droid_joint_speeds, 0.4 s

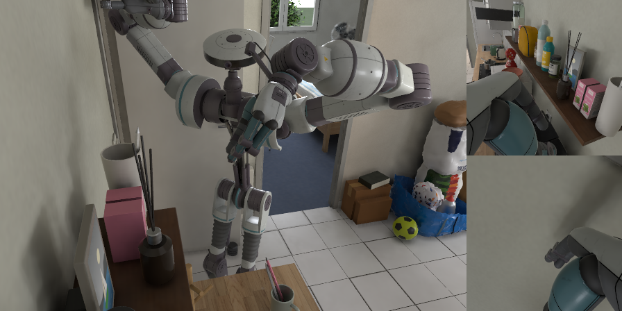R joints 6 129 65 133 -114 72 -1, 411 -111 916, 79 60 11, 60 -80 2, 119, tips 21 -14 152, 30 130 154, 6 130 155. L joints -5 116 39 109 89 -59 89, 640 373 660, 43 -43 -79, -79 -61 -10, 11, tips 21 -36 153, 23 -80 155, 8 -55 93. Torso joints 568. Camera 1200 708 997, -76 -45 -47, -52 86 0

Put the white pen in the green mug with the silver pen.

[-0.02, 0.00, -0.01, 0.00, -0.01, -0.01, 0.01, 0.00, 0.000, 0.000, 0.000, 0.000, 0.000, 0.000, 0.000, 0.000, 0.000, -0.25, 0.43, 0.21, -0.49, 0.21, 0.06, 0.08, 0.91, 0.000, 0.000, 0.000, 0.000, 0.000, 0.000, 0.000, 0.000, 0.000, 0.003]
